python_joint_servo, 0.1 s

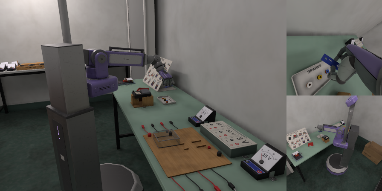R joints 10 81 11 -38 -76 86, 545 -199 120, 0 -1 -100, 2 -100 1, 3, tips 17 30 105, 18 64 104, 7 33 70, -8 29 64, -17 31 56. Torso joints 696. Base. Camera -777 -1274 606, 67 68 -31, 71 -71 -4
arm.servo_j([0.180, 1.415, 0.011, -0.663, -1.325, 1.508])
arm.gripper.move(0.003)
arm.move_thumb(0.017, 0.030, 0.105)
arm.move_index(0.018, 0.064, 0.104)
arm.move_middle(0.007, 0.033, 0.070)
arm.move_ring(-0.008, 0.029, 0.064)
arm.move_little(-0.017, 0.031, 0.056)
torso.move(0.696)
base.move(0.000, 0.000, 0.000)

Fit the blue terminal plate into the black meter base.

arm.servo_j([0.041, 1.415, 0.011, -0.655, -1.374, 1.572])
arm.gripper.move(0.000)
arm.move_thumb(0.017, 0.035, 0.102)
arm.move_index(0.019, 0.057, 0.101)
arm.move_ring(-0.008, 0.029, 0.063)
arm.move_little(-0.016, 0.031, 0.057)
